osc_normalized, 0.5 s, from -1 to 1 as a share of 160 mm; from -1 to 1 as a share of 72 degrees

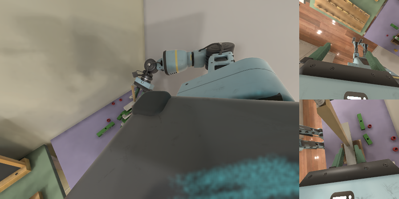R 379 -419 197, 16 60 -78, 97 -26 1, 33. L 372 344 609, 0 0 -100, 0 -100 0, 110. Base. Head -63 45. Camera 116 -72 621, 32 -63 -71, -89 -46 0

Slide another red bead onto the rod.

[-0.016, -0.092, 0.086, 0.000, 0.000, 0.000, 0.32, 0.000, 0.000, 0.000, 0.000, 0.000, 0.000, -1.00, 0.000, 0.000, 0.000, 0.000, 0.000]
